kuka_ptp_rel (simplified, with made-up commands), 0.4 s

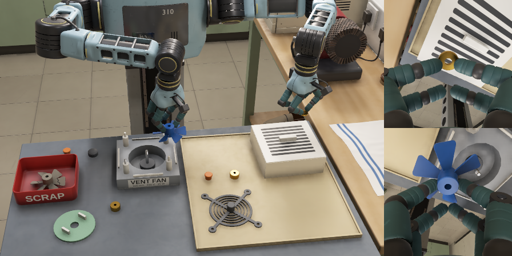R joints 104 14 -97 89 -71 92 -42, 420 -1 140, -13 -6 -99, 44 -90 0, 21, tips 19 -19 130, 19 19 131, -19 8 127, -19 -8 127. L joints 125 81 -119 112 -83 93 -31, 414 377 135, 0 0 -100, 49 -87 0, 11, tips 19 14 109, 19 -14 109, -19 -10 106, -19 11 107. Torso joints 682. Base. Camera 1542 -82 977, -79 11 -61, 13 99 0

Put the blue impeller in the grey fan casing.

R: PTP_REL {A1 0.12, A2 8.34, A3 -0.42, A4 5.26, A5 -1.21, A6 0.72, A7 -2.96}
R: GRIP(6.7)
L: PTP_REL {A1 -0.02, A2 0.09, A3 -0.02, A4 -0.10, A5 -0.02, A6 -0.03, A7 -0.17}
L: GRIP(0.0)
